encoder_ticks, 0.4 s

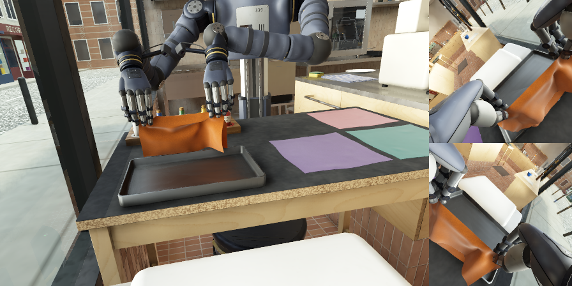R joints 35 31 -14 89 47 -80 -12, 616 -273 144, 0 1 -100, 89 46 1, 0, tips 15 37 125, 21 51 126, 4 49 126, -13 47 122, -28 49 109. L joints 61 -3 -72 81 20 -94 76, 562 -104 146, 1 0 -100, -99 -10 -1, 0, tips 15 -38 126, 22 -51 126, 4 -50 126, -13 -47 122, -28 -48 109. Torso joints 788. Base. Camera 1254 11 311, -93 -16 -34, -15 99 -7
2445,2398,1888,3066,2579,1138,1906,0,15,37,125,21,51,126,4,49,126,-13,47,122,-28,49,109,2743,2018,1228,2968,2280,973,2910,0,15,-38,126,22,-51,126,4,-50,126,-13,-47,122,-28,-48,109,788,0,0,2048

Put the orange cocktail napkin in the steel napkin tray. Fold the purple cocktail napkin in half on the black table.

2470,2375,1867,3014,2559,1162,1891,0,16,51,120,20,43,123,5,44,124,-13,47,122,-28,49,109,2773,2032,1192,2931,2321,1027,2918,0,16,-54,121,20,-41,122,4,-46,124,-13,-47,122,-28,-48,109,789,0,0,2048
